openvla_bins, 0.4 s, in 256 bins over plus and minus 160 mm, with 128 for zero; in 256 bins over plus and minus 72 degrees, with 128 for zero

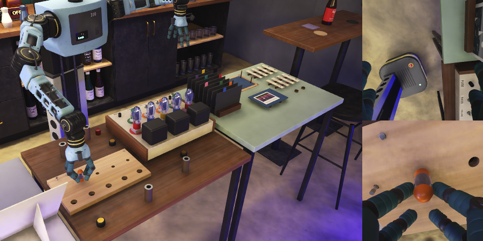R -370 205 1293, 0 90 43, 90 -18 39, 17, tips 18 -16 131, 19 18 131, -19 15 131, -19 -15 131. L -15 -432 1870, -7 84 54, 54 48 -69, 112, tips 19 66 131, 19 -66 131, -19 -66 131, -19 66 131. Base. Camera 952, 7 -84 -54

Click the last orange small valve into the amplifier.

129 120 122 128 128 128 1 128 151 110 128 94 98 128 96 100 128 161 99 128 128 128 128 128 128 255 128 128 128 128 128 128 128 128 128 128 128 128 128 128 128
